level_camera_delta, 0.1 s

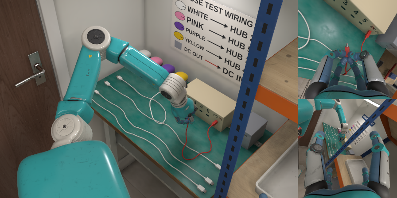R 206 632 315, -17 15 97, 98 9 16, 126, tips 0 -73 123, 72 0 123, 0 72 123, -72 0 123. L 145 911 866, 34 92 19, 78 -39 49, 5, tips 0 10 121, 14 0 123, 0 -8 121, -7 0 121. Base. Camera 1011, 0 68 73, 100 0 0

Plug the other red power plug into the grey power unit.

R500500500 L532503460502517500495t500475481i463500467m500533468r533500467 B500500500
